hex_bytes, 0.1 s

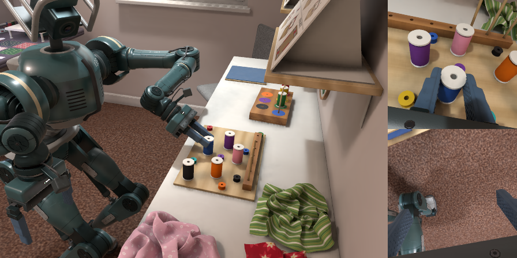R -296 511 491, 0 100 0, -37 0 -93, 110. L 53 513 819, 81 50 -30, -35 0 -94, 29. Base. Camera 571, 1 50 86, 100 -3 0

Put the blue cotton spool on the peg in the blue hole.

8008008008008008000008677F77D1800800800C4F800800800
